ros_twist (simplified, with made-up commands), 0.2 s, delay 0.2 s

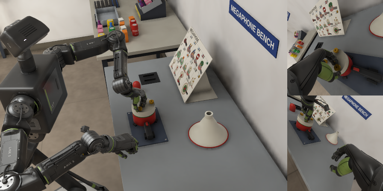R 448 -223 203, 15 15 -98, 70 68 21, 19, tips 15 30 124, 24 64 125, 6 64 125, -10 40 66, -21 39 59. L 442 169 122, -1 0 -100, -45 -89 1, 29, tips 15 -24 124, 24 -69 125, 6 -67 125, -10 -40 66, -22 -39 60. Base. Camera 683 -1133 1163, -13 80 -59, 99 10 -8

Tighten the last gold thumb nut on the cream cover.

right_twist: {linear: {x: 0.000, y: 0.000, z: 0.000}, angular: {x: 0.00, y: 0.00, z: 0.00}}
right_gripper: {position: 0.020}
right_thumb: {thumb_x: 0.000, thumb_y: 0.000, thumb_z: 0.000}
right_index: {index_x: 0.000, index_y: 0.000, index_z: 0.000}
right_middle: {middle_x: 0.000, middle_y: 0.000, middle_z: 0.000}
right_ring: {ring_x: 0.000, ring_y: 0.000, ring_z: 0.000}
right_little: {little_x: 0.000, little_y: 0.000, little_z: 0.000}
left_twist: {linear: {x: 0.000, y: -0.001, z: -0.012}, angular: {x: 0.03, y: -0.02, z: 0.00}}
left_gripper: {position: 0.020}
left_thumb: {thumb_x: 0.000, thumb_y: 0.005, thumb_z: 0.000}
left_index: {index_x: 0.000, index_y: 0.010, index_z: 0.000}
left_middle: {middle_x: 0.000, middle_y: 0.015, middle_z: -0.004}
left_ring: {ring_x: 0.000, ring_y: 0.000, ring_z: 0.000}
left_little: {little_x: 0.000, little_y: 0.000, little_z: 0.000}
cmd_vel: {linear: {x: 0.000, y: 0.000}, angular: {z: 0.00}}
